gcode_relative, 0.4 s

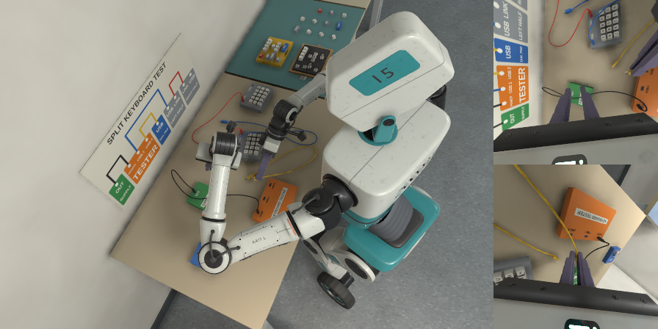R 342 219 877, -5 62 -78, -48 67 56, 7. L 439 331 971, 40 9 -91, -75 -55 -38, 24. Base. Camera -163 544 2017, 43 -25 -87, -69 -71 -14

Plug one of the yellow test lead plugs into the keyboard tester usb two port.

T1 G91 G1 X-11.9 Y-7.4 Z12.6 A-5.5 B28.7 C-26.5 S0.2
